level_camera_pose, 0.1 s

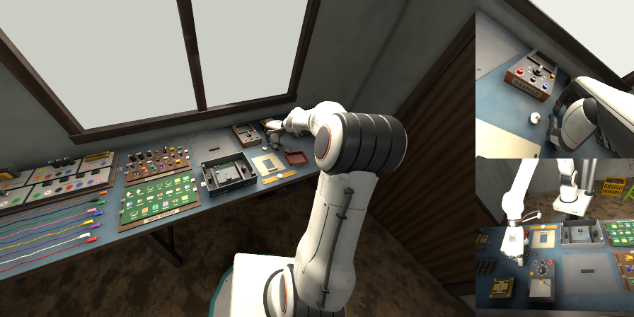R 187 601 705, -1 100 7, -28 -7 96, 2, tips 25 50 155, 26 81 157, 9 64 89, -15 61 79, -32 60 72. Base. Head 4 45. Camera 606, 0 71 70, 100 0 0
R547650426499600507472493596002t500500500i500500500m500500500r500500500l500500500 B500500500 E500500

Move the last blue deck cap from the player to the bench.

R547647426499600507472493596008t500496500i499505500m500499508r500497508l501499506
